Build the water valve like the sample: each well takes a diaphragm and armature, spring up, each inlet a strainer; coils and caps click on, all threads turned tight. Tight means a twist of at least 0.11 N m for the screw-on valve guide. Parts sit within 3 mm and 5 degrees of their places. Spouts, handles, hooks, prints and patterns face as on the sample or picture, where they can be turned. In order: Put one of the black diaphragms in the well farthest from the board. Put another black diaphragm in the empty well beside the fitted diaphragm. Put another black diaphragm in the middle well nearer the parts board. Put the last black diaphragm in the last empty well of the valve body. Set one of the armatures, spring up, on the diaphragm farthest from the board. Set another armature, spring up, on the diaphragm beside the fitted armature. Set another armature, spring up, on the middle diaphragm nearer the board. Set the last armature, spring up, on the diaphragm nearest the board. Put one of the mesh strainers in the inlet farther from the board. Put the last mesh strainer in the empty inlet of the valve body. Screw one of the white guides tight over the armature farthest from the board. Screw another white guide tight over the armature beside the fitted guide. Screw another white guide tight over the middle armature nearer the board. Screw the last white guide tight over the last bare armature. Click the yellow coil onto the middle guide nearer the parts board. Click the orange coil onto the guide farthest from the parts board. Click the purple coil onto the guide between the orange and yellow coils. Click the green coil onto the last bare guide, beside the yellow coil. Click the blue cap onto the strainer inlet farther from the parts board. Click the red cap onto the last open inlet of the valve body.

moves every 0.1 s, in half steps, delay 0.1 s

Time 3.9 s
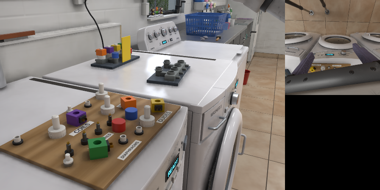C522 R565517345499600500479500402110e565490430

hold
B504502495
B514505481
B527510462
B538514447
B544516439
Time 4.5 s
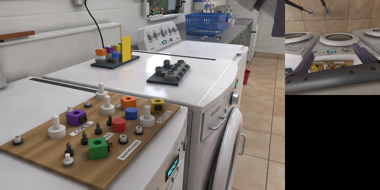C522 R556517352499600500472500404110e562490435

B544516439
B538514447
B528511461
B514506479
hold
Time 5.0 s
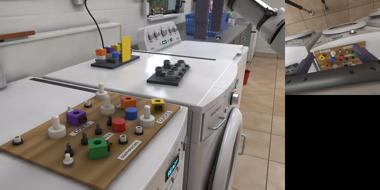C522 R534517375500600500455500411110e555490456

hold
hold
hold
hold
hold
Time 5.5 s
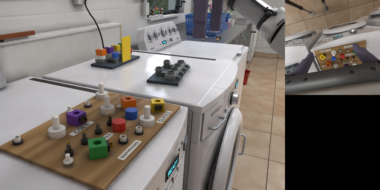C522 R534517375499600500455500411110e555490457

R491508503500506500500
R479522506500512500500
R463538513500518497500
R451550518499522499460
R440562521500524500460
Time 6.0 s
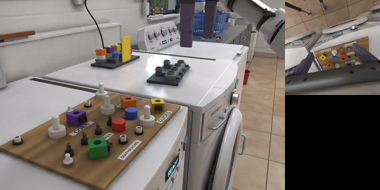C522 R529522377500600500447500415110e555491458

R433570522501524501460
R430574522501524501460
R431576523500524500460
R436580522500524500460
R441582519500524503465
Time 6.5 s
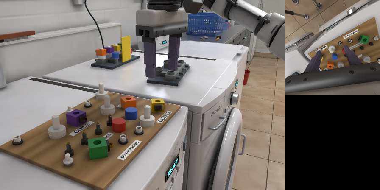C522 R512541382501600500430501429056e553499461

R453578514500522503500
R469570510500522500500
R484554507500518500500
R494536503500514503500
R500516500
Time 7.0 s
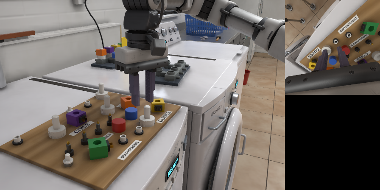C522 R503558385500600500418500443028e550507462

R501504499500502500500
R500500500
hold
R499502499
R495506494
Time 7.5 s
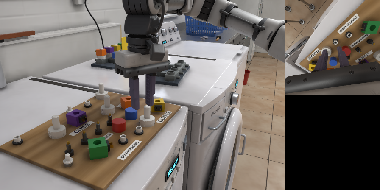C522 R503560385500600500417500445028e550507462

R489516488
R489530488
R493542493
R497546497
R499544499
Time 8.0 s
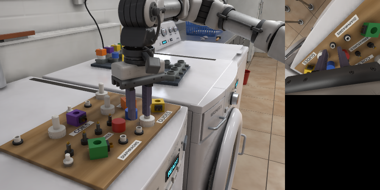C522 R500567383500600500417500445028e547510461

R500534500
R500524500500500500480
R500512500
R500506500
hold
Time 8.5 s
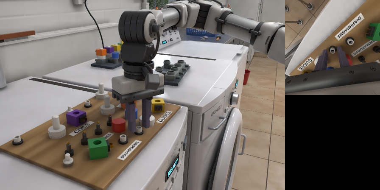C522 R500573383500600500417500445028e546513461

hold
hold
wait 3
R500486500500504500500
R501468501500506500500
R502446511500508500500
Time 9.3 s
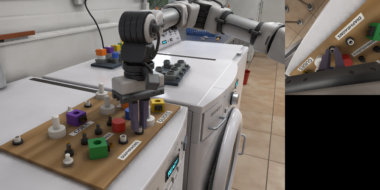C522 R500573383500600500416500446013e546513461

R505432523500510500500
R512432541500512500500
R517442559500512500500
R523454577500512500500
R527464590500512500500
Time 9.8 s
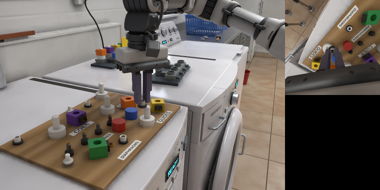C522 R503557391500600500412500453013e554506466

R530478601501510499500
R531488606501510499500
R531496608500512500500
R532498610500512500500
R534500609500510500500
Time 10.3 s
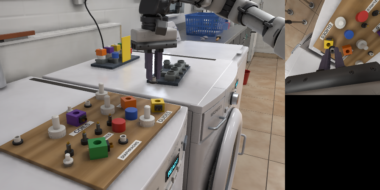C522 R510552417499600500407499463013e576507478

R532500607501510499500
R531502608501512499500
R531500608501512499500
R532500610500510500500e582492505
R532500610500510500500e581476498
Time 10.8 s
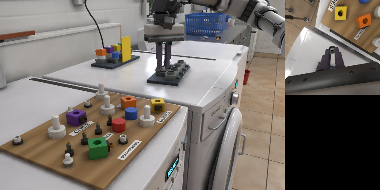C522 R518552445500600500404500472013e598512485

R532500610500512500500e571484496
R531500608500512500500
R531502608501512499500
R532500610503510500500
R534500609503510500500
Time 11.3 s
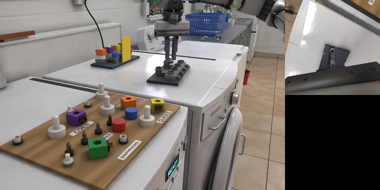C522 R527552474500600499402500482013e615511485

R532500610500512500500
R531500608500512500500
R531502608501512499500
R534502609503510500500e510480493
R532504610503510500500e504476493
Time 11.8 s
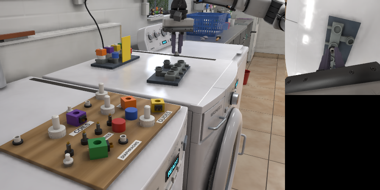C522 R535552502500600499400500492013e621513484

R532504607503512500500e496490498
R528512600500512500500e487508504
R523518583500510500500
R517524561503510500500
R508526531503508500500
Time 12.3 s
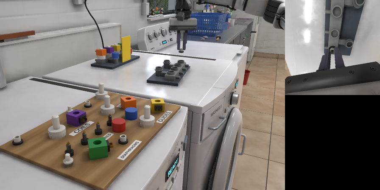C522 R543554528500600499400500502013e620512484

R502528511500508500500
R500518500500504500500
R499508499
hold
hold
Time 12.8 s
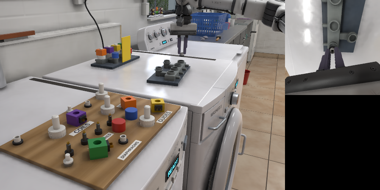C522 R544559532500600500400500507013e620514485

R500502500
R499506501
R499510501
R499512501
R500512503
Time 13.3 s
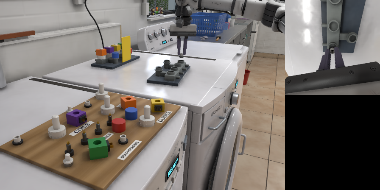C522 R544561532500600500400500507013e620515485

R500512503
R500512503
R499512501
R500512500
R500512500
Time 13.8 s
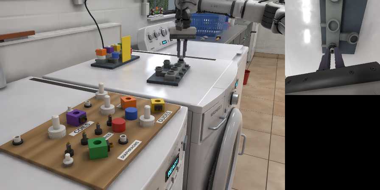C522 R543564533500600500400500507013e620516485

R500512500
R500512500500500500510
R500510500500500500508
hold
hold
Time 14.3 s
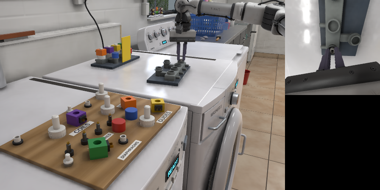C522 R543567533500600500400500507013e620518485

hold
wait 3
R499486499
R495472494
R482462478
R467464457500500500507
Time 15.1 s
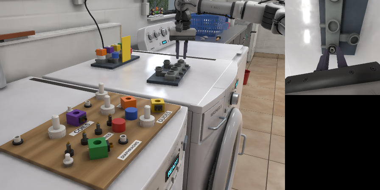C522 R543564532500600500400500507021e620517485

R452470435
R440478419
R433488412
R432494410
R433498412
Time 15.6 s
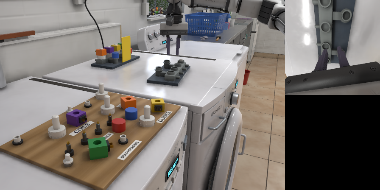C522 R530557516500600500400500507028e615512485

R433498412
R433500412
R432500410
R432500410
R433500412
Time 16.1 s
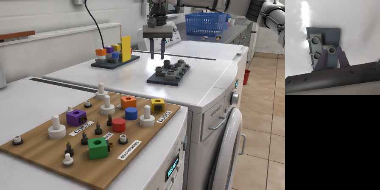C522 R513557492500600500400500507028e603510485

R433500412
R433500412
R433500412
R433500412
R433500412
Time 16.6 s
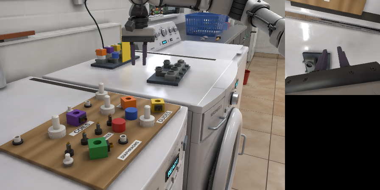C522 R496557469500600500400500507028e585508481

R433500412
R433500412
R432500410
R432502410
R433504412
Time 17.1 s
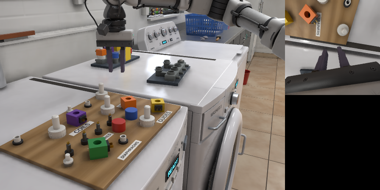C522 R479557446500600500400500507028e565508473

R436504415
R440506422
R451510436
R465516454
R481520474
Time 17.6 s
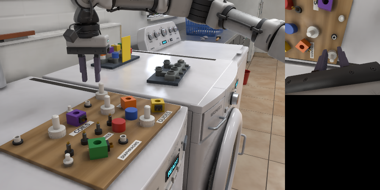C522 R463558425501600500400501507028e546509460

R493524490
R500516500
hold
hold
hold
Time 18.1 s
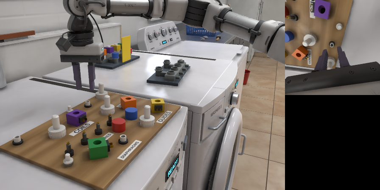C522 R461562422500600500400500507028e544511458

R501512501
R503526500
R503540500
R503546500
R501540501
R500526500501500501481
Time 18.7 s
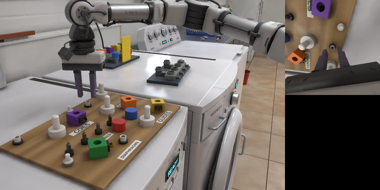C522 R461570422500600500400500507028e544514459

R500514500
R500506500500500500500
R500502500
hold
hold
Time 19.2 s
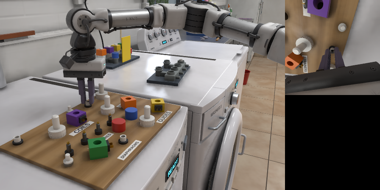C522 R461574422500600500400500507013e544516459

R500500500500500500496
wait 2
R500484500
R501466501
R508446509
R518436522
R530434538
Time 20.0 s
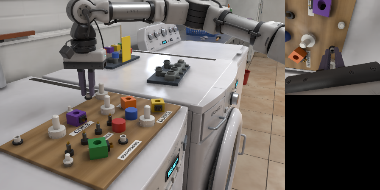C522 R462566423500600500400500507013e545513459

R541444552
R553458568
R564470580
R570480586
R572490588
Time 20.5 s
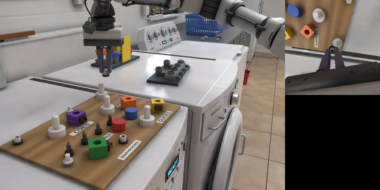C522 R475554440499600500400499507013e558506468

R572496588
R572500588
R572500588
R572500588
R572500588
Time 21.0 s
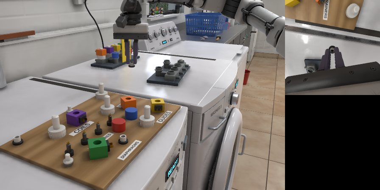C522 R492553460499600500400499507013e580506479

R572500588
R571500590
R571500590
R572502588
R572502588
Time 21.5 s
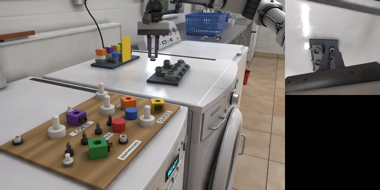C522 R512553486500600500400500507013e600508484

R572502588
R571504590
R571510590
R568516584
R556524568
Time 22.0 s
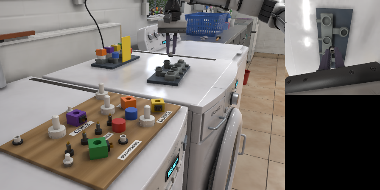C522 R529554507500600500400500507013e616511485

R541532549
R522536526
R507532510
R500520500
hold
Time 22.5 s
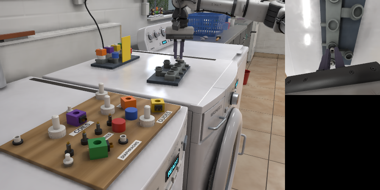C522 R538562518500600500400500507013e622516485

R500500500
hold
R500500500
R500504500
R501508499
R503510500
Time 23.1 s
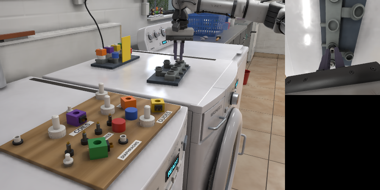C522 R538563518500600500400500507013e622516485

R500512500
R500512500
R500512500
R500510500500500500510
R500508500499500499508
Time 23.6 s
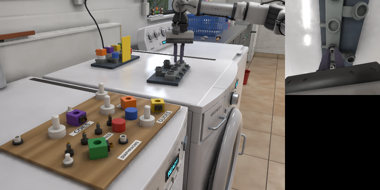C522 R538566518500600501400500507013e623518485

hold
hold
hold
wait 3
R499486499
R497470491
